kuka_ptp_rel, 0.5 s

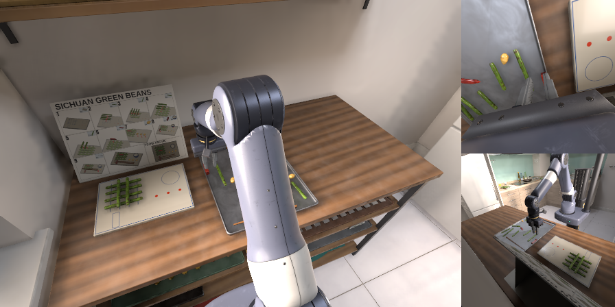R joints -4 45 73 0 63 1, 577 33 75, -1 0 -100, -5 100 0, 23. Torso joints 505. Base. Camera 20 129 674, 68 -22 -70, -30 -95 0

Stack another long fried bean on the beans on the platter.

PTP_REL {A1 3.68, A2 0.65, A3 0.73, A4 0.25, A5 -1.34, A6 -3.79}
